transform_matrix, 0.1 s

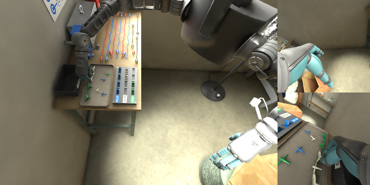R 642 -308 18, -4 4 -100, 74 68 0, 0, tips 15 38 124, 17 51 125, 6 43 72, -10 40 63. L 424 394 187, 0 0 -100, -100 0 0, 96, tips 15 12 123, 21 -106 124, 4 -106 125, -13 -107 122. Camera 731 234 700, -35 -36 -87, -78 62 5
right matrix: -0.674 0.738 -0.045 0.642 0.736 0.675 0.044 -0.308 0.063 -0.003 -0.998 0.018; gripper: 0.000; thumb: 0.015 0.038 0.124; index: 0.017 0.051 0.125; middle: 0.006 0.043 0.072; ring: -0.010 0.040 0.063
left matrix: -0.001 -1.000 0.000 0.424 -1.000 0.001 0.000 0.394 0.000 0.000 -1.000 0.187; gripper: 0.096; thumb: 0.015 0.012 0.123; index: 0.021 -0.106 0.124; middle: 0.004 -0.106 0.125; ring: -0.013 -0.107 0.122

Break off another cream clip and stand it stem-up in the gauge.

right matrix: -0.674 0.738 -0.038 0.642 0.737 0.675 0.039 -0.307 0.054 -0.002 -0.999 0.020; gripper: 0.001; thumb: 0.015 0.043 0.123; index: 0.017 0.047 0.124; middle: 0.006 0.043 0.069; ring: -0.010 0.040 0.061
